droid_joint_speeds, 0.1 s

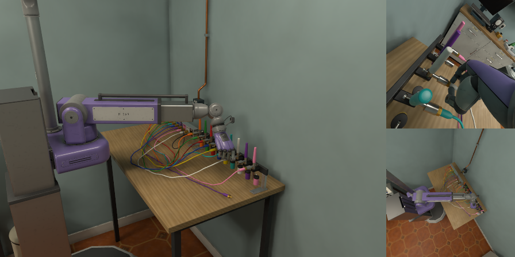R joints 27 88 121 -29 -77 76, 596 -360 101, 5 11 -99, -14 -98 -12, 0, tips 14 37 104, 19 60 103, 7 32 70, -8 29 64, -17 31 57. Torso joints 693. Base. Camera -190 -1332 742, 49 79 -36, 85 -53 0

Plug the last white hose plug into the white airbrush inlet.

[0.02, 0.03, -0.016, 0.01, -0.01, -0.03, 0.99, 0.002, -0.039, 0.007, -0.004, 0.037, 0.010, 0.001, 0.000, 0.013, 0.000, 0.006, 0.032, -0.005, 0.000, 0.010, 0.000, 0.000, 0.000, 0.00]
